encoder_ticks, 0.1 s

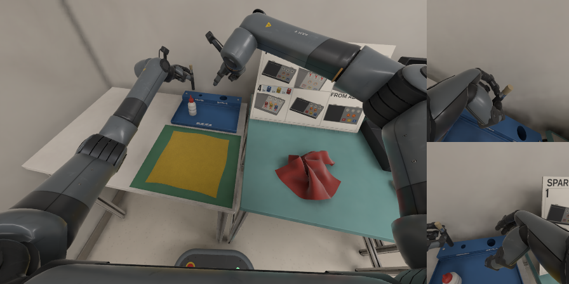R joints 88 44 -69 76 -124 67 -75, 723 -16 941, 33 43 -84, 79 -61 -1, 66, tips 17 6 124, 27 88 125, 6 88 125, -13 41 67. L joints 56 24 -17 56 59 -48 57, 832 122 888, 20 -87 -46, -93 -31 19, 4, tips 18 -31 108, 25 -58 109, 6 -44 65, -13 -43 58. Torso joints 505. Base. Head 2 50. Camera 128 2 1255, 64 2 -77, 3 -100 0
3049,2551,1259,2911,635,2816,1195,66,17,6,124,27,88,125,6,88,125,-13,41,67,2688,2322,1859,2690,2718,1499,2696,4,18,-31,108,25,-58,109,6,-44,65,-13,-43,58,505,0,0,2048,2070,2616

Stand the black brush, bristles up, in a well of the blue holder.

3049,2552,1259,2913,634,2815,1196,66,17,5,124,27,87,125,6,88,125,-13,41,67,2711,2293,1846,2641,2707,1528,2693,0,19,-35,106,25,-54,107,6,-44,65,-13,-43,58,505,0,0,2048,2069,2616
